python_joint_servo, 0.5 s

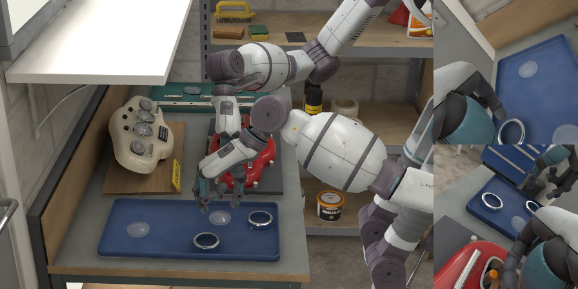R joints 39 19 -46 105 55 -79 -37, 511 100 70, 0 -1 -100, 0 100 -1, 0, tips 24 48 133, 28 65 136, 9 54 86. L joints 6 35 -2 126 13 -82 40, 526 364 101, -1 1 -100, -94 -34 1, 33, tips 21 -21 153, 22 -94 155, 8 -54 93. Torso joints 538. Base. Camera 451 1592 925, 6 -88 -48, -100 -6 -1
right.servo_j([0.685, 0.323, -0.811, 1.834, 0.952, -1.371, -0.649])
right.gripper.move(0.000)
right.move_thumb(0.024, 0.048, 0.133)
right.move_index(0.028, 0.065, 0.136)
right.move_middle(0.009, 0.054, 0.086)
left.servo_j([0.104, 0.619, -0.040, 2.194, 0.222, -1.439, 0.693])
left.gripper.move(0.033)
left.move_thumb(0.021, -0.021, 0.153)
left.move_index(0.022, -0.094, 0.155)
left.move_middle(0.008, -0.054, 0.093)
torso.move(0.538)
base.move(0.000, 0.000, 0.000)

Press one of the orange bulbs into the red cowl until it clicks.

right.servo_j([0.658, 0.325, -0.820, 1.827, 0.946, -1.345, -0.659])
right.move_thumb(0.025, 0.050, 0.132)
right.move_index(0.028, 0.063, 0.134)
right.move_middle(0.008, 0.054, 0.086)
left.servo_j([0.105, 0.619, -0.041, 2.193, 0.222, -1.439, 0.692])
left.move_index(0.022, -0.094, 0.154)
left.move_middle(0.008, -0.055, 0.093)
